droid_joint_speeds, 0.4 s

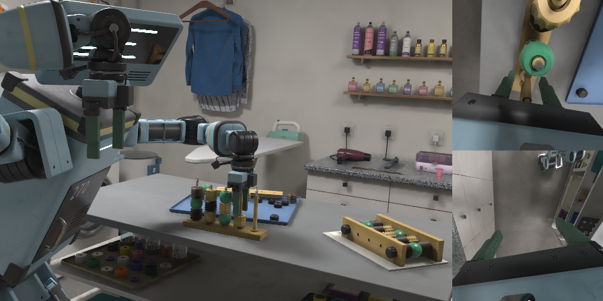R joints 40 122 19 118 134 -101 34, 308 -379 1193, 0 0 -100, 0 100 0, 110. L joints 113 52 -87 107 88 -91 37, 493 261 921, 0 -1 -100, 30 95 -1, 50. Torso joints 404. Base. Camera 644 -1252 1338, -13 98 -15, 99 14 4

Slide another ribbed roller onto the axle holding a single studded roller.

[0.00, 0.00, 0.00, 0.00, 0.00, 0.00, 0.00, 0.00, 0.05, 0.00, 0.04, 0.00, 0.05, -0.07, 0.00, 0.55, 0.000, 0.000, 0.000, 0.000]
